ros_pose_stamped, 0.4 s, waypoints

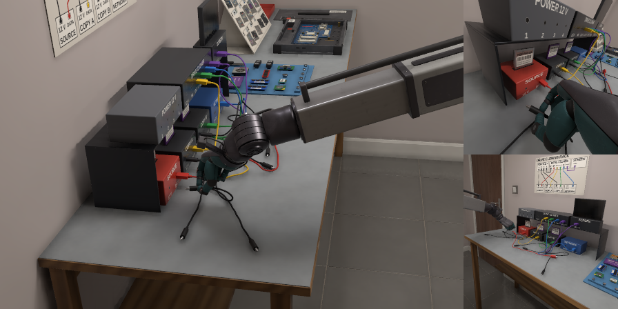R 778 278 50, 33 29 -90, 59 -81 -4, 0, tips 18 37 105, 19 56 103, 7 32 71, -8 28 65, -17 31 56. Base. Camera 180 1363 777, 38 -80 -46, -91 -41 -4
pose: {position: {x: 0.7781, y: 0.2784, z: 0.0503}, orientation: {x: -0.927, y: -0.297, z: -0.208, w: 0.091}}
gripper: {position: 0.0000}
thumb: {thumb_x: 0.0179, thumb_y: 0.0374, thumb_z: 0.1046}
index: {index_x: 0.0193, index_y: 0.0558, index_z: 0.1033}
middle: {middle_x: 0.0067, middle_y: 0.0321, middle_z: 0.0707}
ring: {ring_x: -0.0078, ring_y: 0.0283, ring_z: 0.0648}
little: {little_x: -0.0165, little_y: 0.0306, little_z: 0.0562}
base: {forward: 0.0000, left: 0.0000, turn_left: 0.000}

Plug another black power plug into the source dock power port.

pose: {position: {x: 0.7998, y: 0.2521, z: 0.0460}, orientation: {x: -0.962, y: -0.150, z: -0.222, w: 0.057}}
thumb: {thumb_x: 0.0199, thumb_y: 0.0574, thumb_z: 0.0886}
index: {index_x: 0.0223, index_y: 0.0408, index_z: 0.0923}
middle: {middle_x: 0.0067, middle_y: 0.0329, middle_z: 0.0699}
ring: {ring_x: -0.0079, ring_y: 0.0283, ring_z: 0.0634}
little: {little_x: -0.0165, little_y: 0.0314, little_z: 0.0564}
